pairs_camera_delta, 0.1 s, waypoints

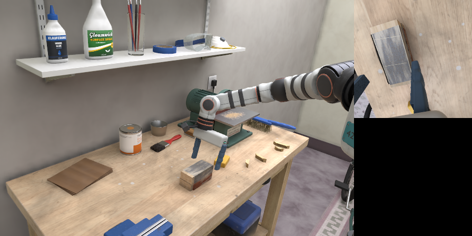R 73 147 1052, -25 95 18, -75 -31 59, 96. Camera 620, 6 -92 -38

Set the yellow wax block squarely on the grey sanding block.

position x=+38 y=-14 z=+46 rotation rx=+12.4 ry=-1.3 rz=-10.3
